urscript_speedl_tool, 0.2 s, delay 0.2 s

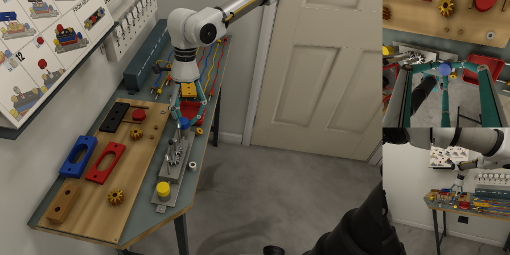R -40 600 606, -6 97 -24, 54 23 81, 31, tips 0 -24 200, 18 10 197, -20 8 198. Base. Camera 663, -2 72 69, 100 3 0

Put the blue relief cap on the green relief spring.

speedl(in_tool([-0.001, 0.000, -0.009, 0.01, 0.00, -1.98]), a=5)
rq_move(203)
set_thumb([0.000, -0.012, 0.002])
set_index([0.008, 0.002, 0.001])
set_middle([-0.007, 0.005, 0.001])
set_base([0.000, 0.000, 0.00])
